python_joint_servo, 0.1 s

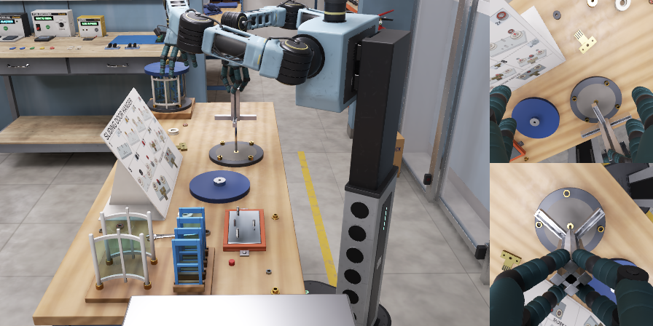R joints 95 21 -88 105 -84 92 101, 397 -6 254, -1 1 -100, -96 28 1, 1, tips 19 -9 130, 19 8 130, -19 10 131, -19 -10 131. L joints 103 18 -90 64 -80 99 -43, 560 90 328, 0 0 -100, 0 -100 0, 112, tips 19 66 131, 19 -66 131, -19 -66 131, -19 66 131. Torso joints 808. Base. Camera -458 1372 755, 46 -77 -44, -86 -51 -1
right.servo_j([1.653, 0.366, -1.532, 1.830, -1.473, 1.605, 1.755])
right.gripper.move(0.001)
right.move_thumb(0.019, -0.009, 0.130)
right.move_index(0.019, 0.008, 0.130)
right.move_middle(-0.019, 0.010, 0.131)
right.move_ring(-0.019, -0.010, 0.131)
left.servo_j([1.806, 0.306, -1.579, 1.122, -1.396, 1.723, -0.742])
left.gripper.move(0.112)
left.move_thumb(0.019, 0.066, 0.131)
left.move_index(0.019, -0.066, 0.131)
left.move_middle(-0.019, -0.066, 0.131)
left.move_ring(-0.019, 0.066, 0.131)
torso.move(0.808)
base.move(0.000, 0.000, 0.000)

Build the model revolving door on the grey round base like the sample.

right.servo_j([1.562, 0.371, -1.621, 1.845, -1.592, 1.505, 1.761])
right.gripper.move(0.000)
right.move_thumb(0.017, 0.007, 0.122)
right.move_index(0.021, -0.021, 0.112)
right.move_middle(-0.017, -0.020, 0.112)
right.move_ring(-0.017, 0.020, 0.112)
left.servo_j([1.806, 0.307, -1.579, 1.124, -1.396, 1.723, -0.742])
